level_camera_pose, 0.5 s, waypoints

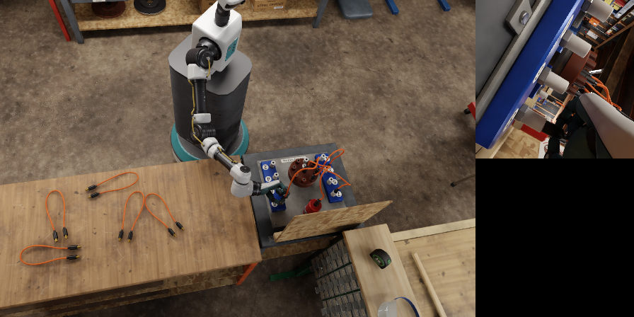R 361 1438 532, 78 17 -61, 62 1 79, 0, tips 19 37 105, 18 59 107, 6 45 63, -10 42 56, -22 41 51. Base. Camera 2387, 9 89 45, 100 -10 0
R590859383578517439562501579000t500500500i500500500m500500500r500500500l500500500 B500500500

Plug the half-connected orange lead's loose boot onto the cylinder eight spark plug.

R589859384578517439562500579015t499488501i499510500m500499505r500498504l500499502
